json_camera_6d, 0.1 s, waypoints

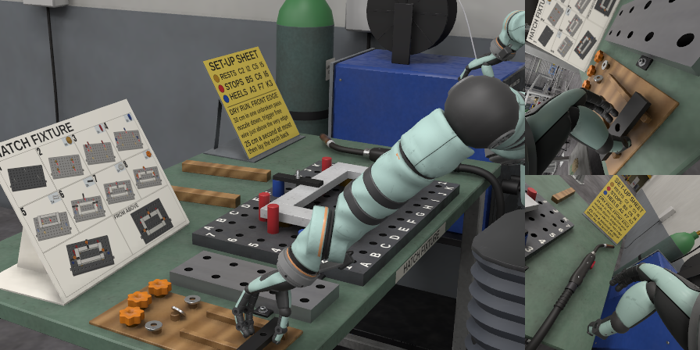R 543 -206 2004, 0 95 32, -74 -21 64, 64, tips 13 1 104, 18 78 105, 3 77 105. L 1 244 1224, -10 99 13, 86 15 -48, 35, tips 13 -15 105, 18 -63 106, 3 -63 106. Base. Camera 623, 0 -95 -32
{"right": {"position": [0.543, -0.206, 2.004], "rotation": [-0.671, 0.236, -0.703, -0.742, -0.212, 0.637], "gripper": 0.064, "thumb": [0.013, 0.001, 0.104], "index": [0.018, 0.078, 0.105], "middle": [0.003, 0.077, 0.105]}, "left": {"position": [0.001, 0.244, 1.224], "rotation": [0.498, -0.062, 0.865, 0.862, 0.149, -0.485], "gripper": 0.035, "thumb": [0.013, -0.015, 0.105], "index": [0.018, -0.063, 0.106], "middle": [0.003, -0.063, 0.106]}, "base": [0.000, 0.000, 0.000]}

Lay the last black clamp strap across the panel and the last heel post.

{"right": {"position": [0.543, -0.206, 2.005], "rotation": [-0.670, 0.237, -0.703, -0.742, -0.212, 0.636], "gripper": 0.064, "thumb": [0.013, 0.000, 0.104], "index": [0.018, 0.078, 0.105], "middle": [0.004, 0.077, 0.105]}, "left": {"position": [0.000, 0.244, 1.224], "rotation": [0.498, -0.068, 0.865, 0.862, 0.155, -0.483], "gripper": 0.021, "thumb": [0.013, -0.021, 0.105], "index": [0.018, -0.057, 0.106], "middle": [0.003, -0.055, 0.106]}, "base": [0.000, 0.000, 0.000]}
